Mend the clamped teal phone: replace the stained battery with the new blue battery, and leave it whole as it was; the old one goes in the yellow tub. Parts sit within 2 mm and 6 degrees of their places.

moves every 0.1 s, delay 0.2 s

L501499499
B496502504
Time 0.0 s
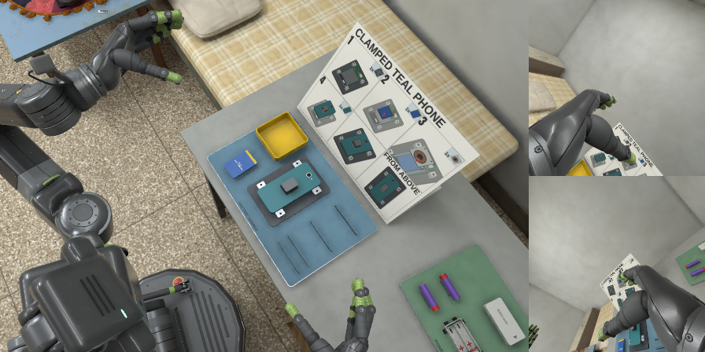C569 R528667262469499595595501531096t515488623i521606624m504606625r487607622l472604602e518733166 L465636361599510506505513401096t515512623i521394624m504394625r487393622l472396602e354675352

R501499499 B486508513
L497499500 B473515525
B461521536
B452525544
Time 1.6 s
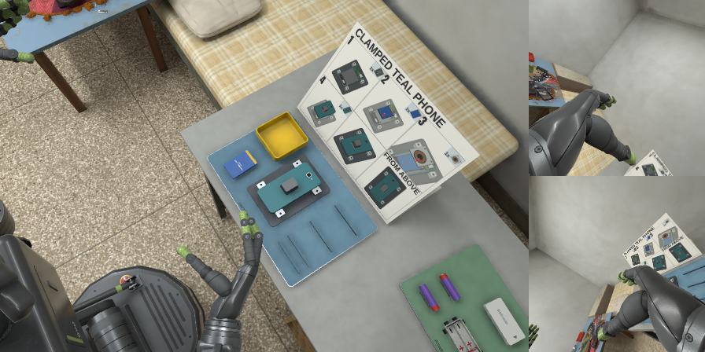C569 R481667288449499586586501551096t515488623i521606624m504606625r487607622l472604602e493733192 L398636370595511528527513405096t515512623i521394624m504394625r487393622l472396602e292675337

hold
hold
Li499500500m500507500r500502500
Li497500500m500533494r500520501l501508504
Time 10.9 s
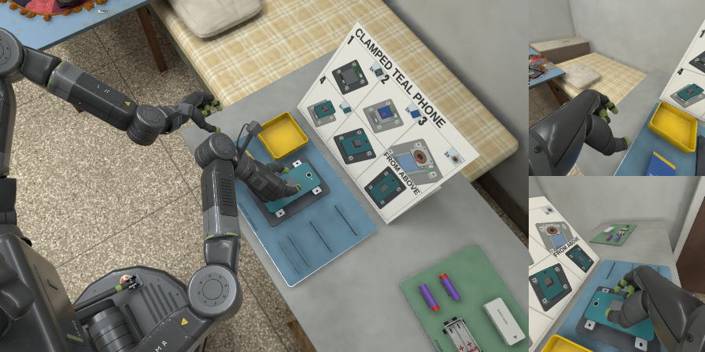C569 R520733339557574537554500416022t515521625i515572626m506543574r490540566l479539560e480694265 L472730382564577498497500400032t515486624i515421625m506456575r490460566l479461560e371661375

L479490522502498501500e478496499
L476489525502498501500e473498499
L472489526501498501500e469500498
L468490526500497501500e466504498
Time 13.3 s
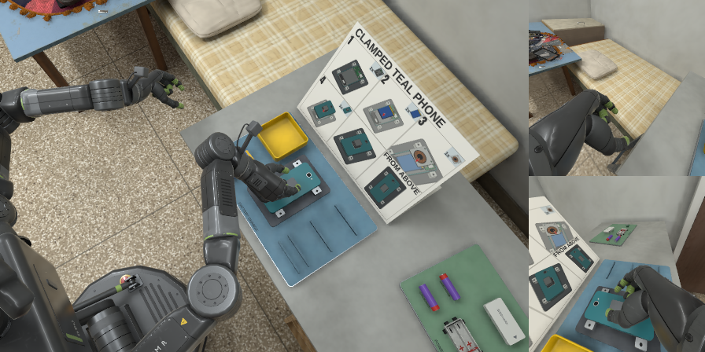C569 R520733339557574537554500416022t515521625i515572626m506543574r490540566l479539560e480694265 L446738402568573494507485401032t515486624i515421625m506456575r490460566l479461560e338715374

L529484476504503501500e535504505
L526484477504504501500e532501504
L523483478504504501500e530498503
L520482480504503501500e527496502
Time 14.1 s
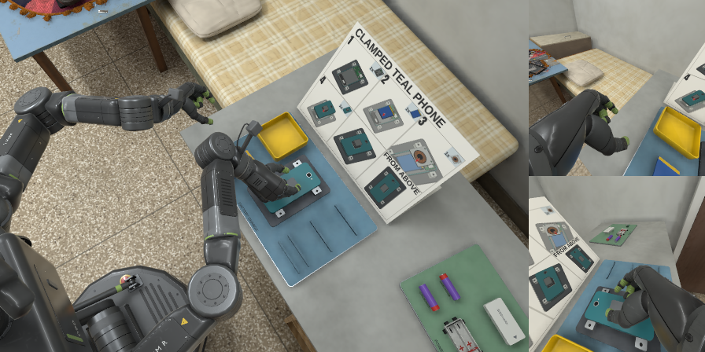C569 R520732339557574537554500416022t515521625i515572626m506543574r490540566l479539560e480693265 L468726384565576496499496400032t514486624i515421625m506456575r490460566l479461560e365718377

L505493493e508498500
L502495496e503499500
hold
hold
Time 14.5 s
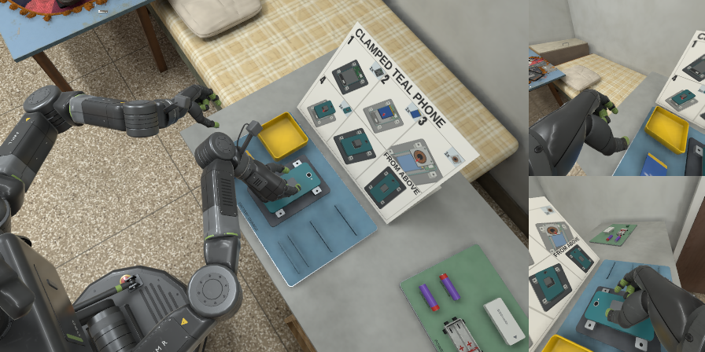C569 R520732339557574537554500416022t515521625i515572626m506543574r490540566l479539560e480694265 L472722380564577497496500400032t515486624i515421625m506456575r490460566l479461560e370716377

hold
hold
R499505497
R498512496
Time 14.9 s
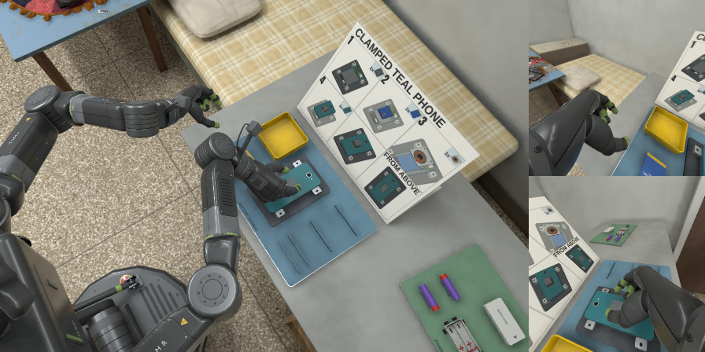C569 R520733339557574537554500416022t515521625i515572626m506543574r490540566l479539560e480694265 L472722380564577497496499400032t515486624i515421625m506456575r490460566l479461560e371716377

R498518496500500501500
R498519497
R499516497
R499510498
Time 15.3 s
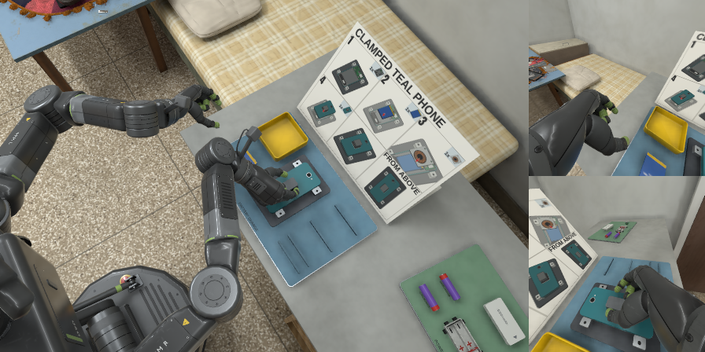C569 R519739338556574536554500416022t515521625i515572626m506543574r490540566l479539560e481696265 L472722380564577497496499400032t515486624i515421625m506456575r490460566l479461560e371716377

R499504498
hold
R500499499
hold
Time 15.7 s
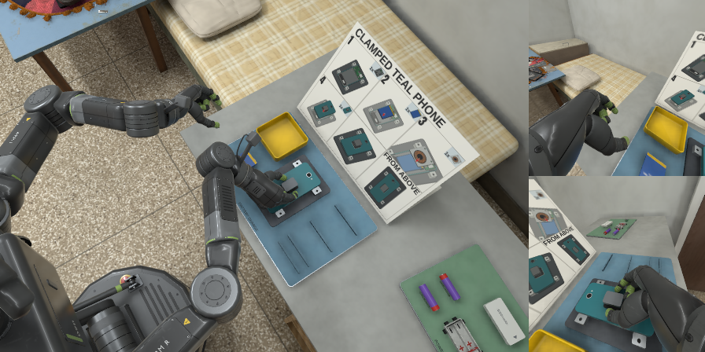C569 R519743338556574537554500416022t515521625i515572626m506543574r490540566l479539560e480699265 L472722380564577497496499400032t515486624i515421625m506456575r490460566l479461560e371716377

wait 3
R499498498
R499498497
hold
hold
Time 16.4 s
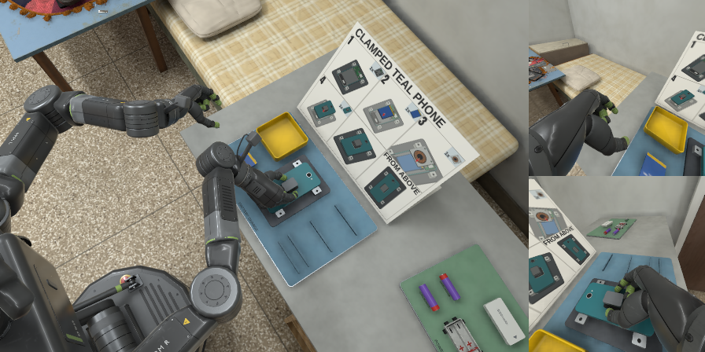C569 R519743338556574537554500416021t515521625i515572626m506543574r490540566l479539560e480699265 L472722380564577497496499400032t515486624i515421625m506456575r490460566l479461560e371716377

hold
Rt500506500i500494500
hold
Rt500506500i500494500
Rt500505500i500494500
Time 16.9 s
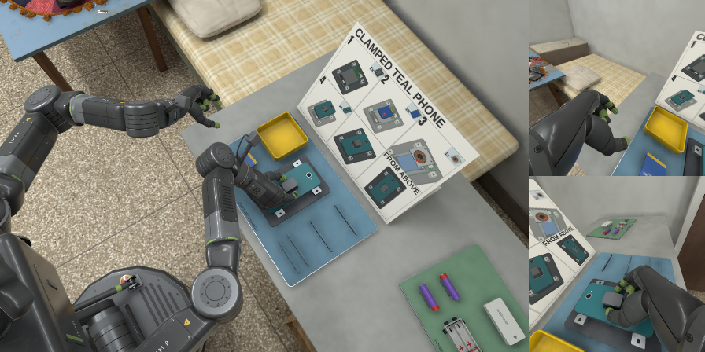C569 R519743338556574536554500416018t515524625i515570626m506543574r490540566l479539560e481699265 L472722380564577497496499400032t515486624i515421625m506456575r490460566l479461560e371716377

Rt500500499i500494500
Rt500499500i500494500
Rt500504499i500497499
Rt501510498i501494498m500500498r500500498l500500499
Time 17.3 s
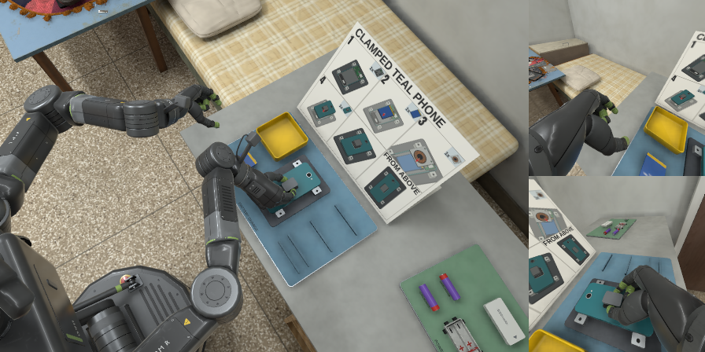C569 R519743338556574536554500416012t515526625i515564626m506543574r490540566l479539560e481699265 L472722380564577497496499400032t515486624i515421625m506456575r490460566l479461560e371716377

Ri501495498m500500497r500500497l501500497
hold
Ri501494498m500500497r500500497
Rm500500497r500500497l500500498
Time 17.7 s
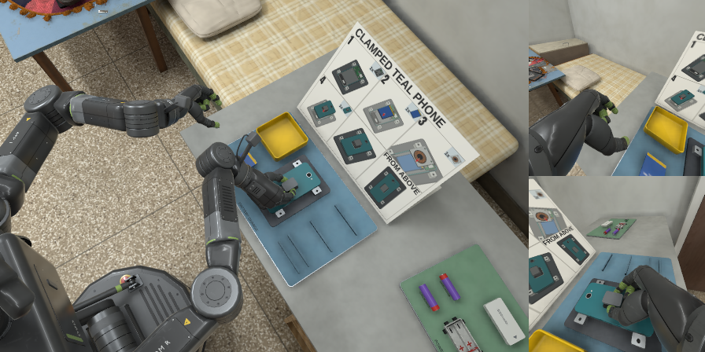C569 R519743338556574536554500416010t515528624i515563626m506544572r490540564l479539558e481699265 L472722380564577497496499400032t515486624i515421625m506456575r490460566l479461560e371716377

Rm500500497l500500498
Ri501493498m500500497r500500497l500500498
Rt500509498m500500497r500501498l500501498
R500497498m500500497
Rm500500497r499501498l500501498
Ri501492498m500501498
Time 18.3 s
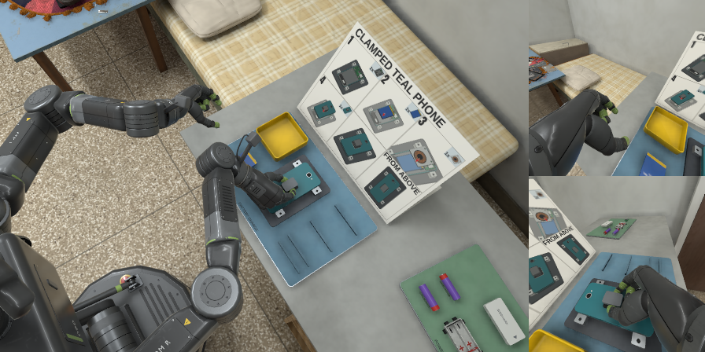C569 R519743338556574537554500416010t515528624i515562625m506544567r491540559l479540554e481699265 L472722380564577497496499400032t515486624i515421625m506456575r490460566l479461560e371716377

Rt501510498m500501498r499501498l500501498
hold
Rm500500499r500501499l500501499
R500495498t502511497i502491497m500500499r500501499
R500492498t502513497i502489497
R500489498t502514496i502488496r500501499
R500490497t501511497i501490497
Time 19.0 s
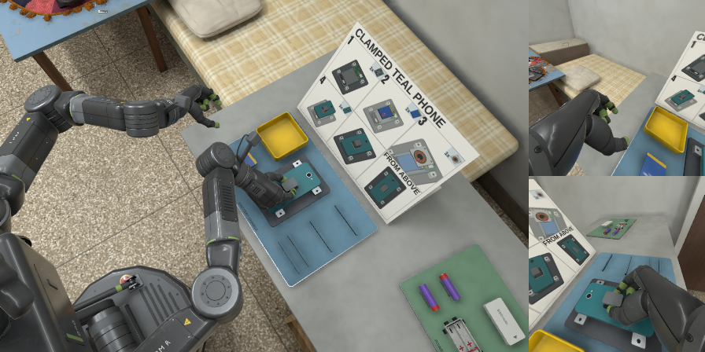C569 R519742338556574536554500416011t514528624i515562625m507545564r490542557l478541551e481699265 L472722380564577497496499400032t515486624i515421625m506456575r490460566l479461560e371716377

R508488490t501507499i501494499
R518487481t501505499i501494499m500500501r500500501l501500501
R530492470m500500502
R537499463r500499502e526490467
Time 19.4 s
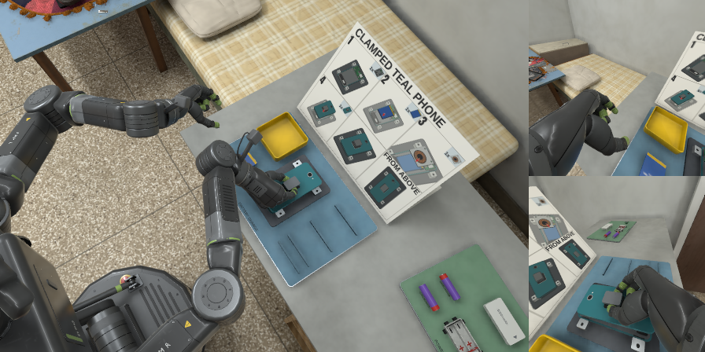C569 R520738336556574536554500416009t515529624i515562625m507545563r490543556l478542551e483696263 L472722380564577497496499400032t514486624i515421625m506456575r490460566l479461560e371716377

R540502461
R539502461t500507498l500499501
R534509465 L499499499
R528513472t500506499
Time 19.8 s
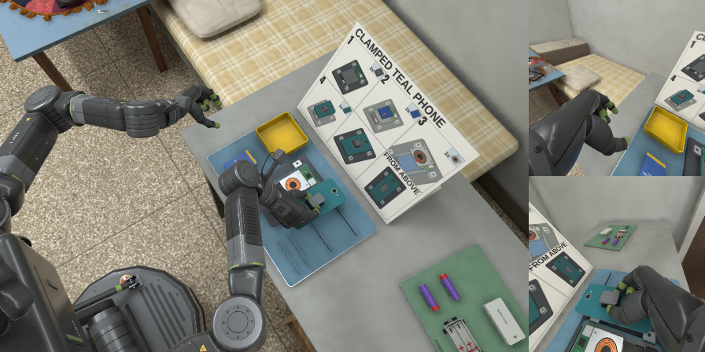C569 R535737322556574537554500416010t516529624i516562626m507545565r490542558l479542552e493692249 L473722380564577497496499400032t515486624i515421625m506456575r490460566l479461560e371716377

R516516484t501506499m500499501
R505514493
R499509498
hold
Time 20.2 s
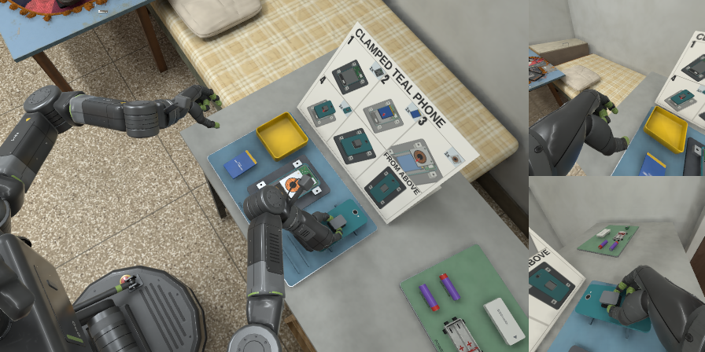C569 R547742311556574537554500416010t515529624i516562626m507545565r490542558l478541553e499694239 L472722380564577497496500400032t515486624i515421625m506456575r490460566l479461560e370716377

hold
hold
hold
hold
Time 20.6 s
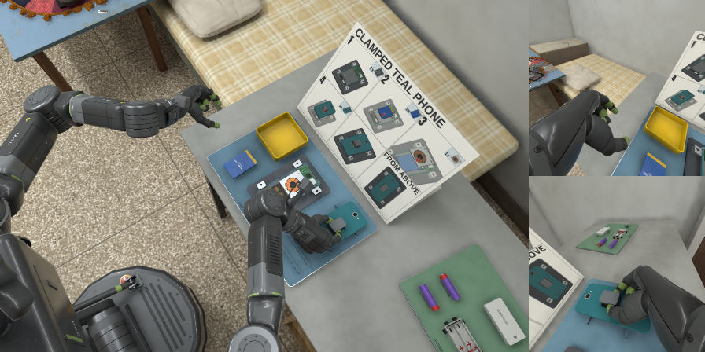C569 R547744311556574537554500416009t516529624i516562626m507544566r490542558l478541553e499695239 L472722380564577497496499400032t515486624i515421625m506456575r490460566l479461560e370716377

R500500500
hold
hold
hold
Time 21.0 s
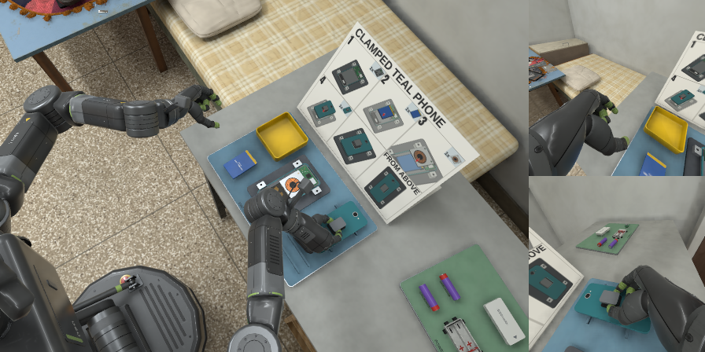C569 R547745311556574537554500416009t516529624i516562626m507544566r490542558l478541553e499695239 L472722380564577497496499400032t515486624i515421625m506456575r490460566l479461560e371716377

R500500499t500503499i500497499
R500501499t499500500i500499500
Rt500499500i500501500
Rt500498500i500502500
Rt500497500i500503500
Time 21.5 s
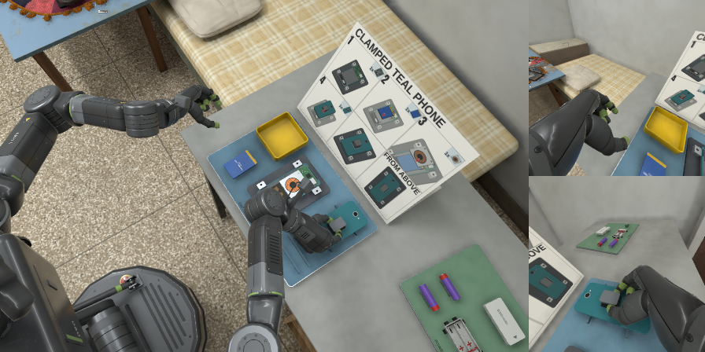C569 R547745311556574537554500416010t516529624i516563626m507544566r490542558l478541553e499696239 L472722380564577497496499400032t515486624i515421625m506456575r490460566l479461560e371716377

Rt500497500i500503500
Rt500493500i500509500m500500502r500500502l500500502
Rt499496500i499507500m500498504r500500504l500500503
Rt499498500i499504500m500500507l500500503
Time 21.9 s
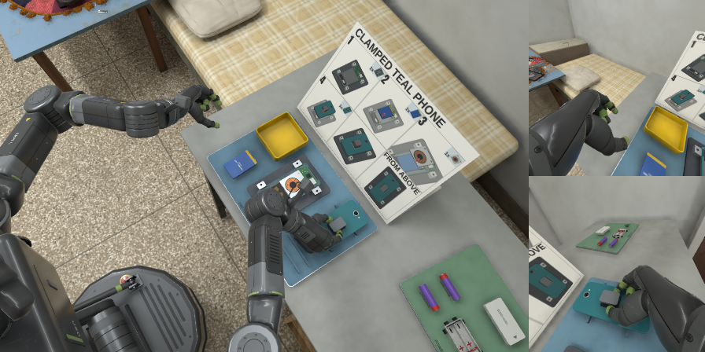C569 R547745311556574537554500416014t516526625i516566626m507544566r490542558l478541553e499696239 L472722380564577497496499400032t515486624i515421625m506456575r490460566l479461560e371716377

Rr500500503l500500503
R499493499t500496500i500503500m500501504r500500502
R499484499t500491500i500509500r500500502
R495479505t500490500i500509500r500500502l500500501
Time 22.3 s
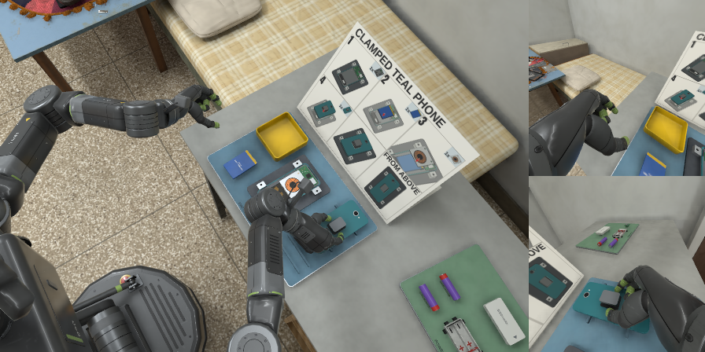C569 R547745311556574536554500416021t515522625i515572626m507543572r490542562l478540556e499696239 L472722380564577497496499400032t515486624i515421625m506456575r490460566l479461560e371716377

R485478516500500501500
R475483528r500499501
R469490536499500501500r500499501l501499501
R467495538499500501500
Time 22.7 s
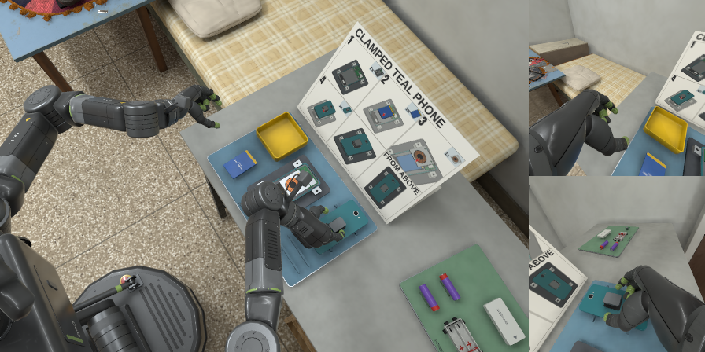C569 R544738314556575536554500416034t515513625i515581626m507543574r490542565l478540558e498692242 L472722380564577497496500400032t515486624i515421625m506456575r490460566l479461560e370716377

R466496539499500502500r500499501
R469502535
R475512528
R483518518500500500500l500500501
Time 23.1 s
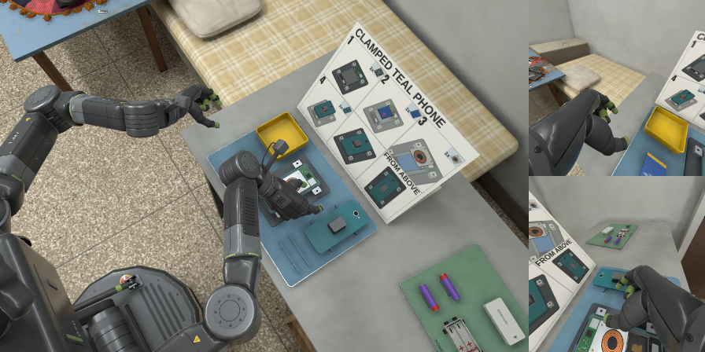C569 R531736331554576535554500416036t515512625i515581626m507543574r490540566l479540559e487692258 L472722380564577497496499400032t515486624i515421625m506456575r490460566l479461560e371716377

R492517507
R498511501
hold
hold
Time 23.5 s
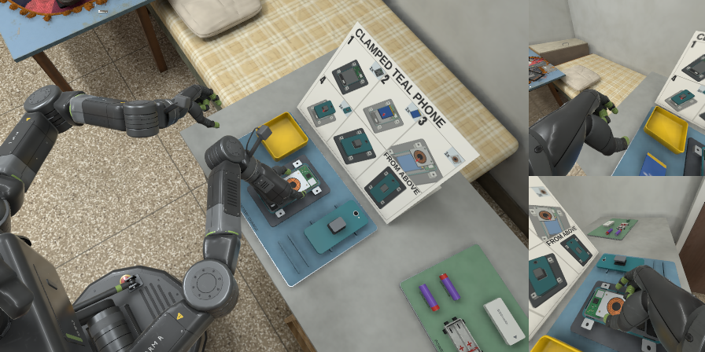C569 R523742340554577534554500416036t515512625i515581626m507543574r490540566l478539560e478696268 L472722380564577497496499400032t515486624i515421625m506456575r490460566l479461560e371716377

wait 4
R500498498
hold
hold
hold
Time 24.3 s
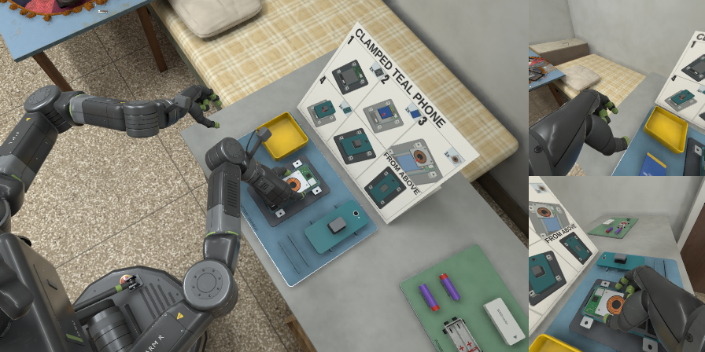C569 R523743340554577535554500416036t515512625i515581626m507543574r490540566l478539560e478697268 L472722380564577497496499400032t514486624i515421625m506456575r490460566l479461560e371716377

R500501498t500505500i500495500
R500502498
hold
Rt500504500i500493500
Rt500504500i500493500
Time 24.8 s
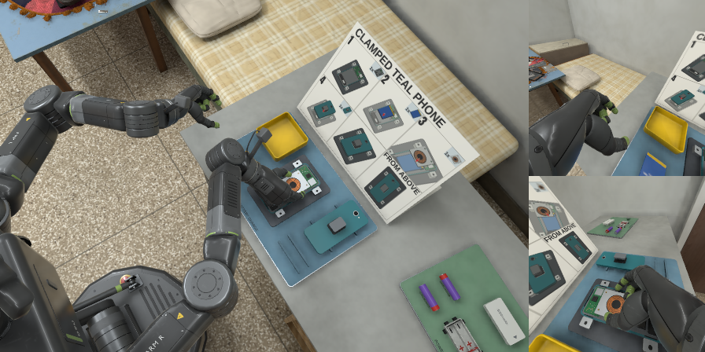C569 R523744340554577535554500416030t515515625i515577626m507543574r490540566l478539560e478697268 L472722380564577497496499400032t514486624i515421625m506456575r490460566l479461560e371716377

Rt500504500i500493500
Rt500499500i500492500
Rt500499500i500492500
Rt500504499i500494498l501500499
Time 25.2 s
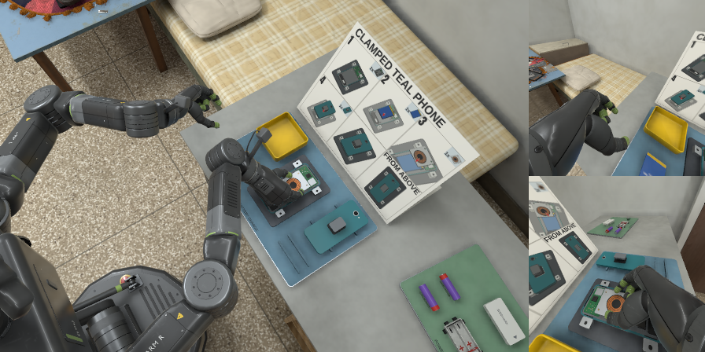C569 R523744340554577535554500416024t515518625i515570626m507543574r490540566l478539560e478697268 L472722380564577497496499400032t514486624i515421625m506456575r490460566l479461560e371716377

Rt500510499i501491497m500500498r500501498l501500498
Rt501515498i502488496m500500497r500500497l501500497
R499499499t501513498i502489497r500500497
Rt500509499i501492498m500500497r500500497l500500497
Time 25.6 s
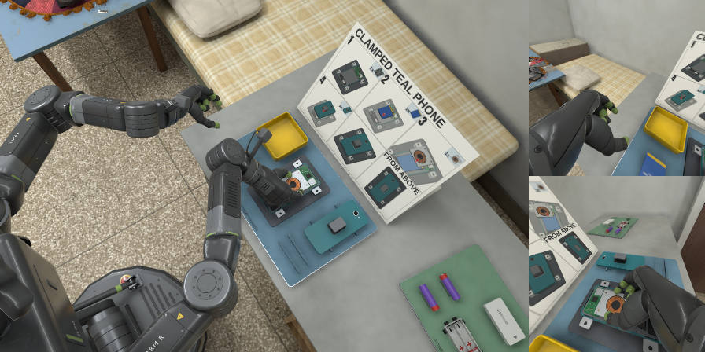C569 R523744340554577535554500416025t515516625i515569626m507544573r490540565l479540559e478697268 L472722380564577497496499400032t515486624i515421625m506456575r490460566l479461560e371716377

Rt500507499i501493499m500500497r500500497
Rm500500497r500500497l500500498
R500499498m500500497r500501498l500501498
R500496498
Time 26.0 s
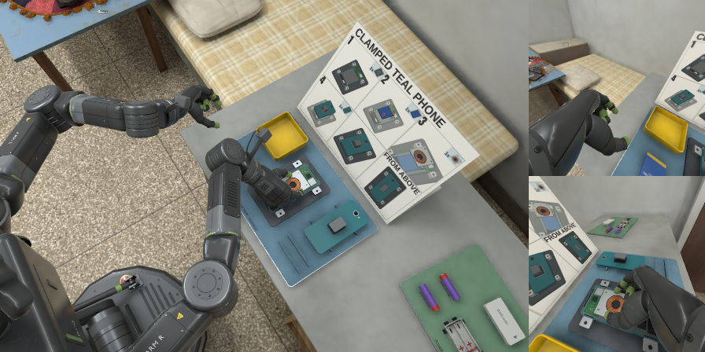C569 R523744340554577535554500416025t515517625i515569626m507544569r490540561l479540555e478697268 L472722380564577497496499400032t515486624i515421625m506456575r490460566l479461560e371716377

R500491498
R501480497500499500500
R501468494
R504466484500496500500 L503499495501499500500
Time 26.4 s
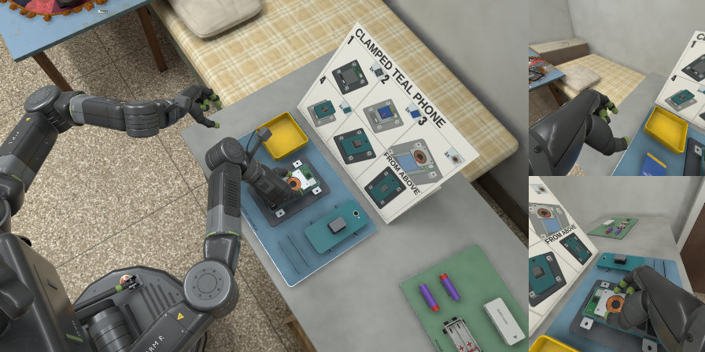C569 R523742340554577535554500416025t515517625i515569626m507544567r490541560l479541554e478696267 L472722380564577497496499400032t515486624i515421625m506456575r490460566l479461560e371716377

R507476469500491501500 L508501489501496500500
R511486456500488501500t500508499i501492498e543490445 L516503482500493501500
R513493448500487500500t500510499i501491498r500501499e540495437 L525506474500490501500
R513498444500485500500t500511498i501490497m500501498r500501498l500500499 L531509468500488501500
